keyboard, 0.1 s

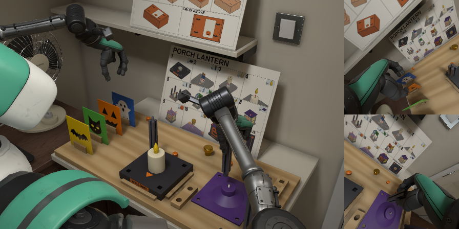R 150 560 758, 1 100 2, 60 -2 80, 15, tips 14 30 124, 24 60 126, 6 61 125, -10 41 58, -21 40 53. L -183 449 994, 0 100 1, -61 0 -79, 40, tips 15 -19 124, 24 -74 125, 7 -74 125, -10 -41 66, -21 -39 59. Base. Camera 1556, 0 52 86, 100 0 0

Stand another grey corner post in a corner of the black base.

R> a19 r1 w10 x15
